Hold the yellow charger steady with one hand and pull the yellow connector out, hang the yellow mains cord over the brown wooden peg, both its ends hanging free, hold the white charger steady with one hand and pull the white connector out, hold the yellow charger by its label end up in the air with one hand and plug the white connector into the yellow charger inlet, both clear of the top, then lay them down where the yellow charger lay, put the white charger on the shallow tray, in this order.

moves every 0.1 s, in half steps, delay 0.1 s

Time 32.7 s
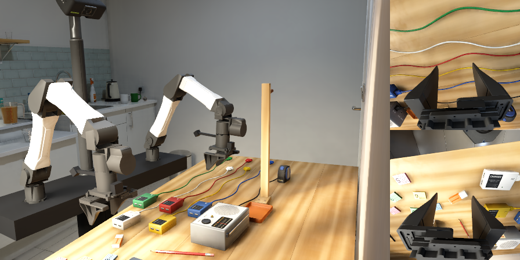C511 R430611491500600501557499582075 L517611612500600500558500581075

hold
R503498501503504501500 L498498492497504499500
R508496502503510501500 L493494481495510499500
R518494503505520501500 L488490463491518496500
R523490503510528501500 L482484441485528495500
R530490508514534504500 L477480428483534494500
R536490510514536504500 L474478423481538495500
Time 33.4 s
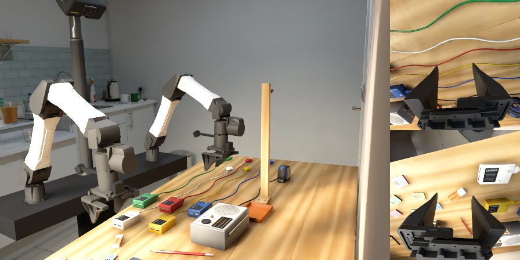C511 R433609492499600506568496573075 L514609604501600493569504573075

R537490511514538504500 L473480421481538495500
R533488509514540504500 L469486418482538497500
R534488511514540504500 L467488419482538497500
R536488510514540504500 L466490418482538497500
R537490511514540504500 L466492418482540497500
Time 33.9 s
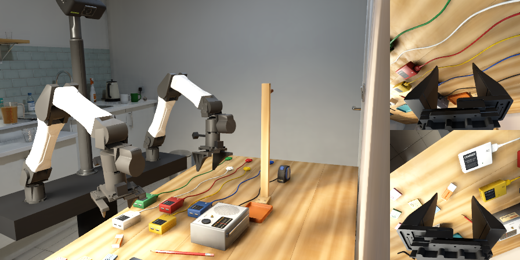C511 R442606494500599517587492548075 L507606586500598479587511547075

R534494511515540503500 L467496419482540497500
R533498509515540503500 L468500424482538497500
R535500508514540504500 L467502427482538497500
R539504508513538502500 L467504427482538497500
R538506506513540502500 L467506427482540497495
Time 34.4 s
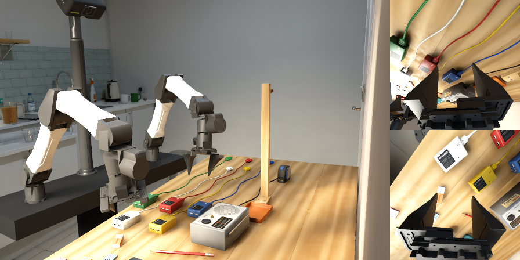C511 R450605497505596527598491517075 L499605568494594466598512516075

R537512509515540503500 L468512424482540497500
R535520512516538504500 L469518423484538496488
R533524513515538505500 L468520421482538497500
R532524512514538504500 L464520421482538497492
R533524513514540504500 L462520422482540497500
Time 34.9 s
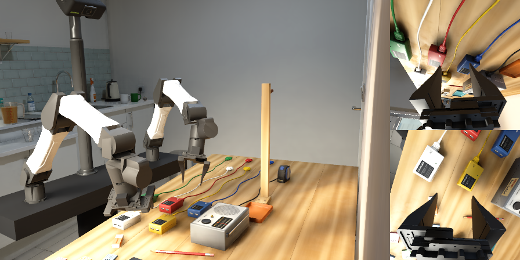C511 R458608499512593535599493485075 L492608551484588456598509484053

R536524514515540503500 L463524420482540497492
R537522516515538503500 L465524423482538497500
R536514514513534502500 L466520429485536497497
R528512512511528503500 L470516444487530498500
R519510510508522502500 L477512456492522498500
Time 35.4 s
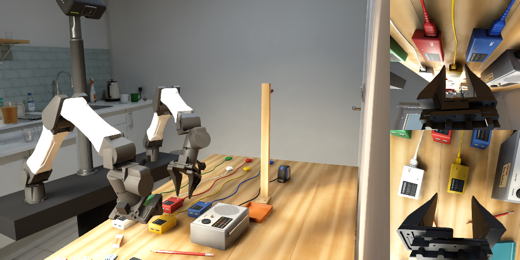C511 R467612502523589539588498453075 L483613532472582450588501453042

R513506506505514501500 L483510475496514500500
hold
hold
hold
R502510508502498499495 L490508490502502499500
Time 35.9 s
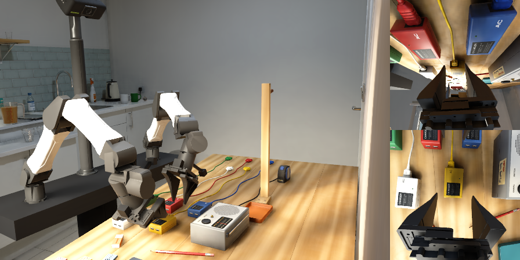C511 R468613503524589540585500448075 L482614529469581449585500448042

R504526514503498501491 L483514478502502496496
R506542522504496502500 L472522463503504494500
R507552524504496502500 L467528454503504494500
R504552519504496502500 L472532459501504495500
R500548512 L480534470
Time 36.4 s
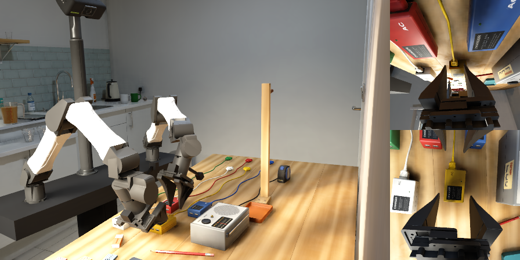C511 R470621506522588542587502450066 L476618520472582451584496445038

R500538504 L489536485
R499532503 L492534491502500499500
L495522496
R501512506
L499506498
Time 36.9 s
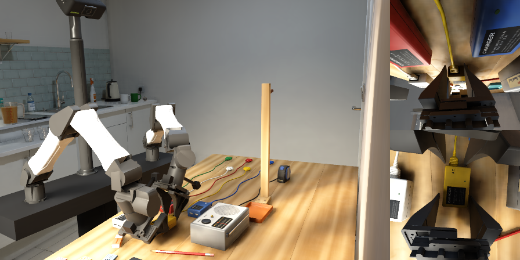C511 R470627506522588542587502450066 L475623518472583451583496445038

hold
R502504503500500500494 L496506500503500501492
R504504502 L494502501
R504504500 L493498500500500500500
R504504500 L493498500
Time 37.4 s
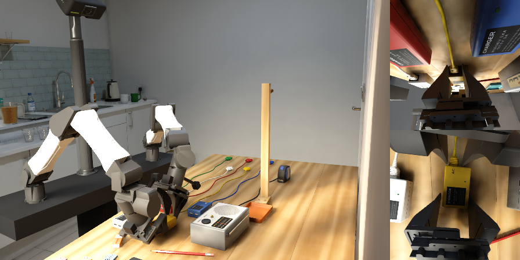C511 R470627506522588542587502450060 L474623518472583452583496445030

hold
hold
R503502501500498500460 L499494498500500500470
R503502501500498500460
R503502501499500498460 L499492498
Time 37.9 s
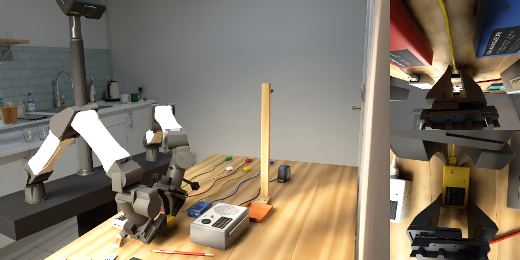C511 R470627506521588542587503451050 L474624519471583452583497445019

R504502502499500498490
R501504502499500498490
R503504501499500498490
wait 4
R468554488492500518500 L514514529513494499500
R432604474484502537500 L531532565527490498500
R404638465477500548500 L543546607545484497500
R376662454470502561500 L560558648563476496500
